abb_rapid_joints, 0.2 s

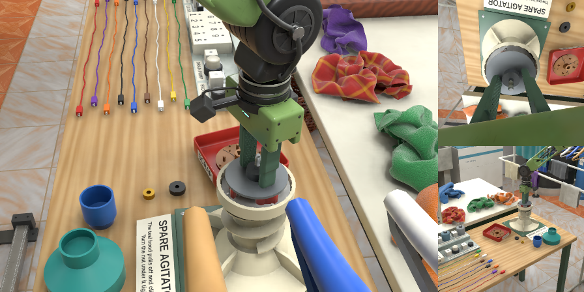R joints 9 34 100 0 46 -1, 839 -120 190, 0 0 -100, 13 99 0, 39. Torso joints 530. Camera 480 -495 665, 47 61 -64, 79 -61 1
MoveAbsJ [8.8,34.1,99.7,0.2,46.3,-1.2], vmax, fine, tool0;
g_MoveTo 39.1;
Set_torso [530.3];

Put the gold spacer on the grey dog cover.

MoveAbsJ [8.7,33.2,99.0,0.2,47.9,-1.1], vmax, fine, tool0;
